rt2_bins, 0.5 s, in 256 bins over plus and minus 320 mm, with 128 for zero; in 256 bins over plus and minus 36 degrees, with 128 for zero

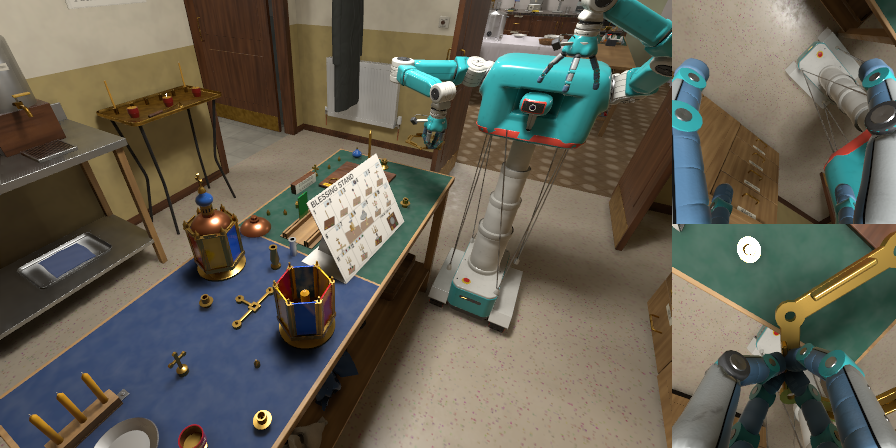R 390 -313 1062, -6 -7 -100, -98 19 5, 2, tips 0 -6 121, 9 0 122, 0 9 122, -7 0 123. L 414 67 1359, 0 0 -100, 0 -100 0, 126, tips 0 73 123, 73 0 123, 0 -73 123, -73 0 123. Base. Camera 1695 36 1645, -68 -42 -60, -52 86 -1

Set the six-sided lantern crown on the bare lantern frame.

0 128 128 128 128 129 128 255 128 128 128 128 128 128 128 128 128 128 128 128 128 128 128 128 128 128 0 128 128 128 128 128 128 128 128 128 128 128 128 141 128 128
